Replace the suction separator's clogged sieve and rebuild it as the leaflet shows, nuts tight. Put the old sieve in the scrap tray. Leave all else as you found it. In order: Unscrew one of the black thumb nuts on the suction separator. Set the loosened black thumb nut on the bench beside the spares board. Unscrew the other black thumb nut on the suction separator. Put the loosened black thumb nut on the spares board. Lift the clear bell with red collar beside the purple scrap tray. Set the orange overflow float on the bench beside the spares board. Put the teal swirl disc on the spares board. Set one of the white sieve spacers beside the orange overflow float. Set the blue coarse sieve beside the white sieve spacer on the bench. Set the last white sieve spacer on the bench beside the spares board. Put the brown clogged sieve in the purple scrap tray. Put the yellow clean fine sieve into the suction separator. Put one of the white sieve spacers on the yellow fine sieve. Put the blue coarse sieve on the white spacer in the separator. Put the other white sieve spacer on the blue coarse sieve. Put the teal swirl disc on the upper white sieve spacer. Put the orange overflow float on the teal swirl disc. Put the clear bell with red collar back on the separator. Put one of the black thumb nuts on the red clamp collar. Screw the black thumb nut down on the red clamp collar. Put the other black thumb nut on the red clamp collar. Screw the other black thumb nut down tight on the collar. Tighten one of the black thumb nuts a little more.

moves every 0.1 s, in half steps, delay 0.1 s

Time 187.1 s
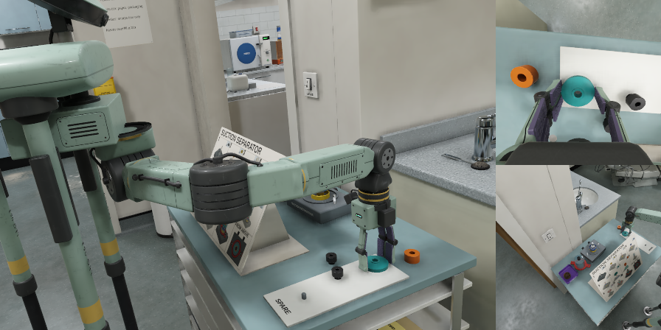C518 R558629451500600500411500454055e483559401

hold
R500500500500500500490
hold
hold
hold
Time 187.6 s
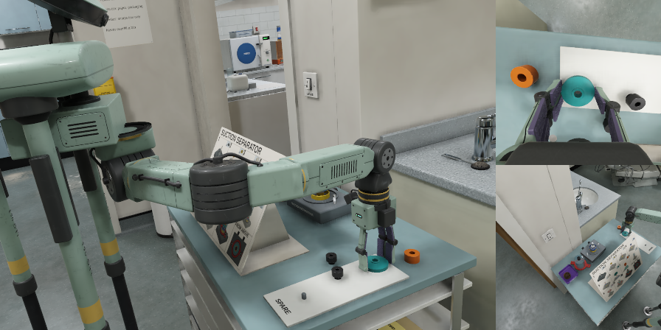C518 R558629451500600500411500454055e483559401

hold
R499480506
R497458514
R493442535
R490436559
R486438579
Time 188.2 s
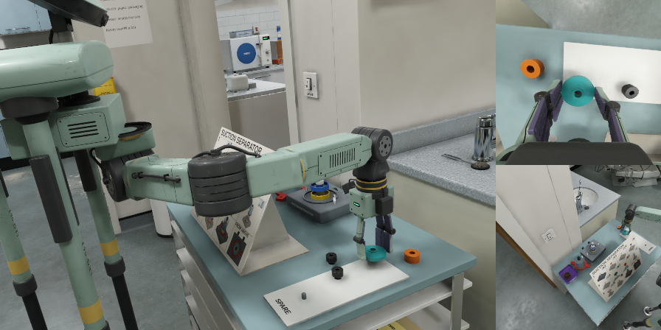C518 R557620456500600500411500454055e484553404

R482444586
R482454590
R481458592
R483460594
R482460598
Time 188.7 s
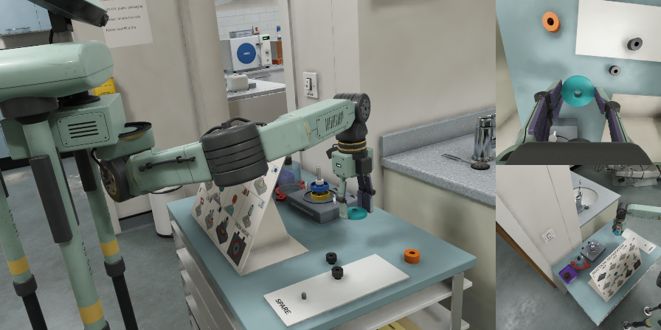C518 R553607477500600500411500454055e491546412

R482464598
R480466598
R480470598
R482472598
R482476600
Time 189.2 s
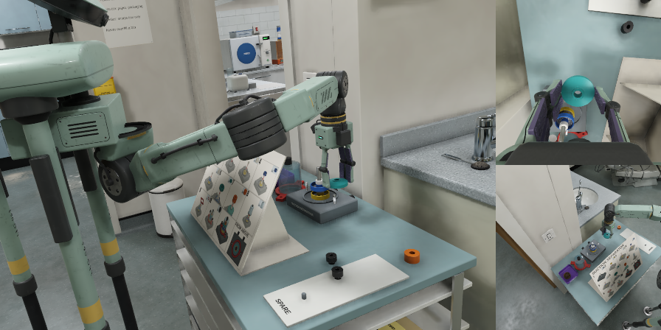C518 R547597507500600500411500454055e501539432

R480480600
R481488596
R482494588
R487504565
R492510537
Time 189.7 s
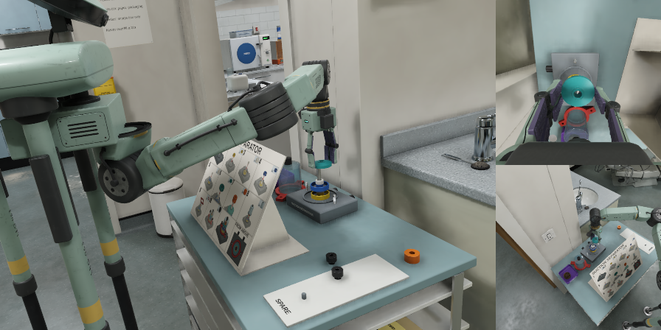C518 R543593531500600499411499454055e507538448

R499508516
hold
hold
hold
hold
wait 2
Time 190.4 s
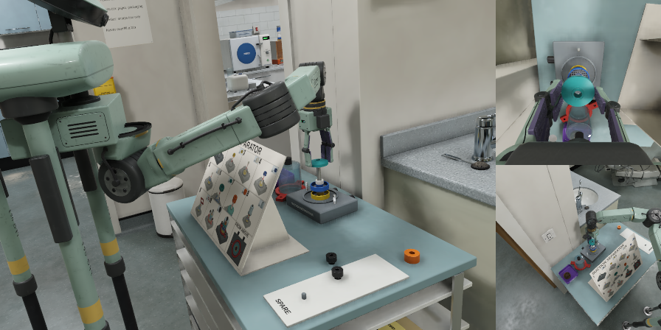C518 R542594536500600500411500454055e508538452

R498506498
R498514498
R500520500
R500524500
R500536500
R500544500
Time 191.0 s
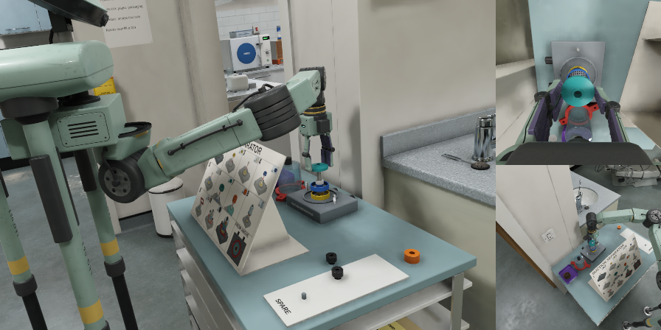C518 R542598535500600500411500454055e509540451

R500538500
R500526500
R500512500
hold
hold
